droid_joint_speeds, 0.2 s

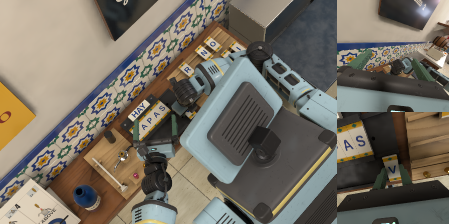R joints 105 16 -78 94 -104 98 76, 501 -27 35, 7 0 -100, 0 -100 0, 34. L joints 35 128 19 139 0 -7 -38, 429 153 405, 72 -68 -12, -68 -73 10, 110. Torso joints 408. Base. Camera -101 394 1887, 33 -18 -93, -72 -69 -12

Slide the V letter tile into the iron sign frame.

[-0.04, -0.01, -0.03, -0.01, -0.04, -0.04, 0.00, 0.78, 0.00, 0.00, 0.00, 0.00, 0.00, 0.00, 0.00, 0.00, 0.000, 0.000, 0.000, 0.00]
